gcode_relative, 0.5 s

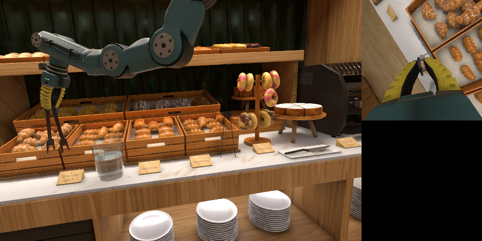R 506 -336 297, 39 -13 -91, -32 -95 0, 12. Base. Camera 130 498 361, -15 -97 -19, -99 16 -6

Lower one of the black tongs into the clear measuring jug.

G91 G1 X-88.2 Y13.7 Z48.6 A-0.4 B0.1 C4.5 S2.2
